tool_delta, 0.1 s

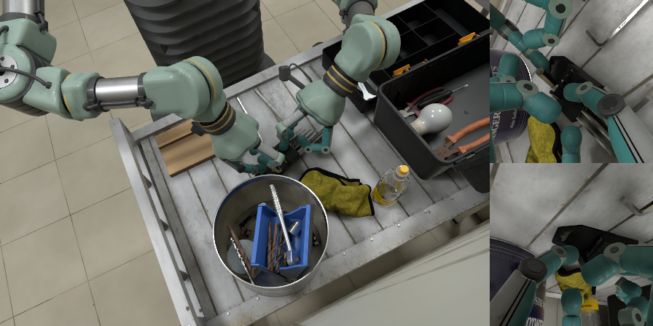R -39 610 284, 38 91 -15, 79 -23 58, 9, tips 0 0 147, 16 9 109, -16 10 108. L 11 607 328, -63 67 -39, -22 33 92, 10, tips 0 0 146, 16 -10 108, -16 -10 108. Base. Camera 643, -11 90 43, 99 12 0

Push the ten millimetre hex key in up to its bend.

R489502508500500500501i500500500m500500500 L494507507498499499516t500524509i500499500m500500500 B500500500
